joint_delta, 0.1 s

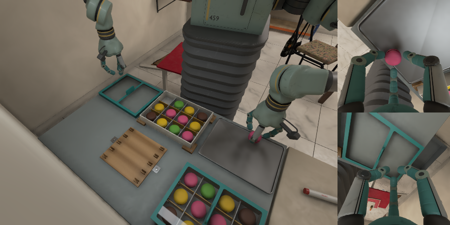R joints 107 83 -116 133 -125 98 -57, 319 -386 119, 0 0 -100, -23 -97 0, 21, tips 0 -19 147, 16 9 146, -16 9 147. L joints 75 52 -96 129 -139 99 32, 366 219 39, 0 0 -100, 96 -29 0, 48, tips 0 32 146, 27 -16 147, -28 -16 147. Torso joints 464. Base. Camera 801 77 553, -60 -28 -75, -40 92 -2

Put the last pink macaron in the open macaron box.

R500500500500500500500501t500500500i500500500m500500500 L489499496496490492504501t500500500i500500500m500500500 B500500500
